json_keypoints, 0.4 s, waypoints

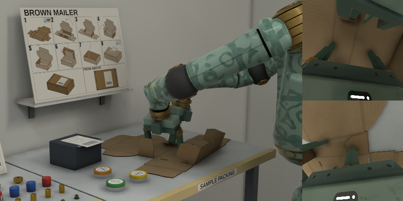R 523 -75 823, 15 18 -97, 0 -98 -18, 0. L 506 18 817, -1 -26 -96, -100 3 0, 103. Base. Camera -176 1432 1280, 45 -87 -19, -89 -46 1
{"right": {"points": [504.8, -96.2, 939.3, 522.9, -65.2, 824.4, 523.0, -84.9, 820.8]}, "left": {"points": [507.2, 49.3, 932.5, 444.7, 19.4, 816.8, 568.0, 16.2, 816.7]}, "base": [0.0, 0.0, 0.000]}

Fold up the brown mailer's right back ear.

{"right": {"points": [515.7, -131.5, 1006.0, 527.6, -102.6, 887.6, 526.0, -151.0, 885.6]}, "left": {"points": [507.2, 49.3, 921.2, 443.8, 19.6, 805.9, 567.0, 16.4, 804.8]}}
